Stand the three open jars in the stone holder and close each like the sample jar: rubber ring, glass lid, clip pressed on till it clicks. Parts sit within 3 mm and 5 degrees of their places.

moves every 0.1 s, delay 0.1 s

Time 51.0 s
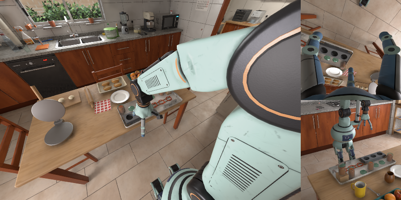C547 R495625326501600499409501458142t500418647i571541647m429541647e538511271

hold
B502498501
B507494503
B514488506
B522482508
B528476511
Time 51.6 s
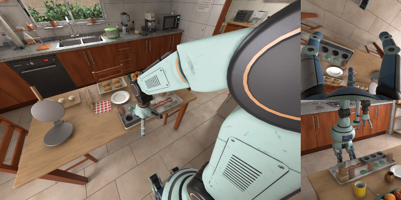C547 R495625326501600500409501458142t500418647i571541647m429541647e538511271

B533471513
B537468515
B539467516
B541466516
B541466516
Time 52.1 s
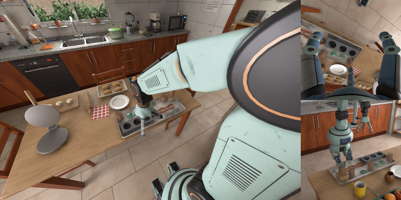C547 R494625326501600500409501458142t500418647i571541647m429541647e537511268

B539467516
B536469515
B532473513
B527477511
B522482509
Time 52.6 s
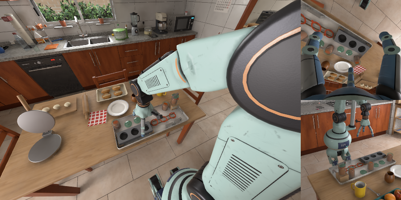C547 R494625325501600499409500458142t500418647i571541647m429541647e537511268

B515487506
B507494503
hold
hold
hold
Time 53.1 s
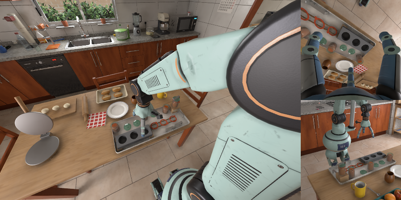C547 R495625326501600499409501458142t500418647i571541647m429541647e538511271

hold
hold
hold
R501501501t500501500i499500500m501500500
R505504507500502500500t500512500i490494500m510494500
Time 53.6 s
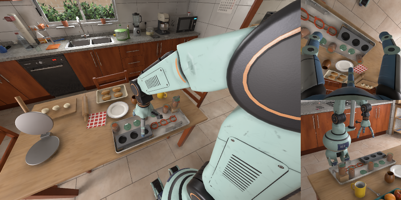C547 R495625326501600499409501458142t500418647i571541647m429541647e537511271

R509507515500505500500
R514512523500508500500t500510499i491495499m509495499
R518515528500510500500t500507499i491495499m509495499
R520516530501511500500t500506500i490494500m510494500
R520517531501511500500t500505500i490494500m510494500
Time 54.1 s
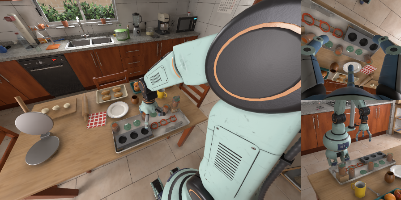C547 R502631336500600499404500470114t500434646i556532646m444532646e535513277

R520517532501511500500t500506500i489494500m511494500
R520516531501510500500t500507500i491495500m509495500
R520516531501510499500t500508500i496497500m504497500
R520516531501511499500t500509500i497498500m503498500
R520517531501511500500t500509500
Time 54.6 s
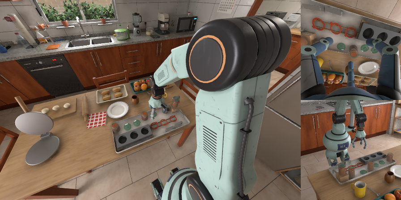C547 R514641355500600499400500492087t500446646i543525647m457525647e533520294

R520517531501511500500t500503500i489494499m511494499
R520516531500511500500t500503500i499500500m501500500
R520516530500511500500
R520517530501510500500
R520517531501510500500i502501500m498501500
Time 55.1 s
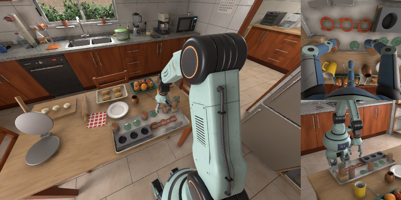C547 R525650372500600499401500513079t500452646i541524647m459524647e535529308

R520517531501511500500
R520517531501511500500
R519517530501511499500
R518518529501510499500
R514518522501507500500
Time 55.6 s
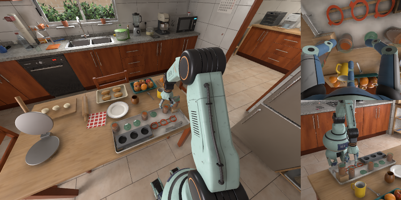C547 R535660388500600499405500532080t500452646i541524646m459524646e539541322

R510516514501505500500
R505509507
R501503502
hold
hold
